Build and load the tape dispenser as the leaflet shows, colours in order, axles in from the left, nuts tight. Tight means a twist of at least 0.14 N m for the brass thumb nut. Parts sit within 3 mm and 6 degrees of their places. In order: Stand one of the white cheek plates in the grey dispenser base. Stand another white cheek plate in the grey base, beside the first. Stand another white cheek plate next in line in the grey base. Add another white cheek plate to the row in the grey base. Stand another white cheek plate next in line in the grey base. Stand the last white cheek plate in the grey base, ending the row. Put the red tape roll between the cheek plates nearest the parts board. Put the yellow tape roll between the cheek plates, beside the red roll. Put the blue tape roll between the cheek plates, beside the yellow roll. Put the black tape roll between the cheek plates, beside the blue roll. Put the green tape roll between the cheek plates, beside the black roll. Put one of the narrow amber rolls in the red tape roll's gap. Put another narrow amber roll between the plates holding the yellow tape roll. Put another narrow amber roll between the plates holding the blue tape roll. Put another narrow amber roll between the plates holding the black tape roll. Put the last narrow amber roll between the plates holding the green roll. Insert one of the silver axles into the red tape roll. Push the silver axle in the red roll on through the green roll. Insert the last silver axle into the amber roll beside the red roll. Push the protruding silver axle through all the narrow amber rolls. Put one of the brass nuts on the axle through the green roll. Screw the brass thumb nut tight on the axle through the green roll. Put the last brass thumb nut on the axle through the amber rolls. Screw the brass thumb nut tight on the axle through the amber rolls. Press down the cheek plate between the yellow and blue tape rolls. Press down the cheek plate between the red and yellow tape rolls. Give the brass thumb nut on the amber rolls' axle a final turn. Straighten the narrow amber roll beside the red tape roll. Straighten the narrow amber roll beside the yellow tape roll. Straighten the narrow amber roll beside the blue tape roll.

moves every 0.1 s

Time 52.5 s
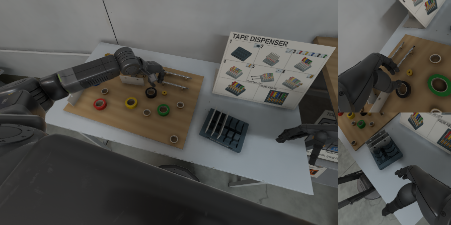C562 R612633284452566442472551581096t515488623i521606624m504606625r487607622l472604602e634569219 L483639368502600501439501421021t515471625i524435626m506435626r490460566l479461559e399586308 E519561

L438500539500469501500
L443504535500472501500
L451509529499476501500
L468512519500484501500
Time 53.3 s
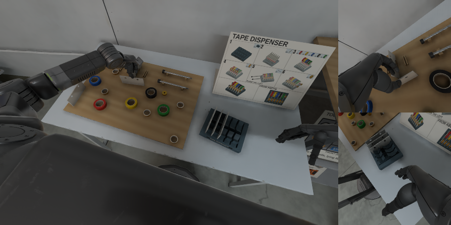C562 R612633284452566442472551581096t515488623i521606624m504606625r487607622l472604602e634569219 L455644386500600500483500402021t515471625i524435626m506435626r490460566l479461559e396585306 E519561

hold
L500499499
hold
L500504499t500494500i500507500m500506500
L500514499
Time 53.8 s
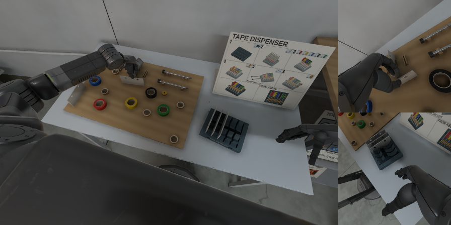C562 R612633284452566442472551581096t515488623i521606624m504606625r487607622l472604602e634569219 L455646386500600500483500402015t515469625i524439626m506438626r490460566l479461559e396585306 E519561

L501520499500501499500t500494500i500507500m500506500
L501520499t500495499i500507499m500506499
L500513499t500495500i500507500m500506500
L500506499t500495500i500506500m500505500
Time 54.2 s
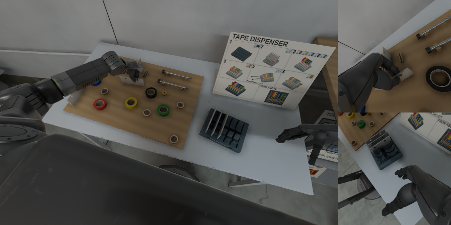C562 R612633284452566442472551581096t515488623i521606624m504606625r487607622l472604602e634569219 L456653385501600500482500402002t515463625i524446627m506446626r490460566l479461559e398588305 E519561

Lt500498500i499503499m500505500
Lt500495498i498504498m500502498
Lt501488495i498506497m499504497r500500497l500500498
Lt502482493i499505497m499504497
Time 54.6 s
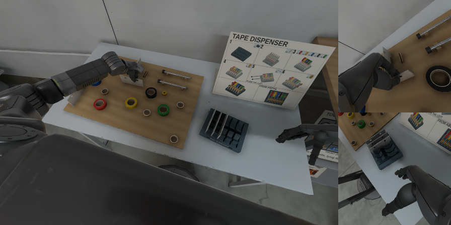C562 R612633284452566442472551581096t515488623i521606624m504606625r487607622l472604602e634569219 L456653385501600500482500402000t514463624i523450625m506447625r490460564l479461558e398588305 E519561

Lr500500497l501500497
Lt503482494i499505498m500507497r500500497
Ll501499498
Lr500500497l500500498
L499494500
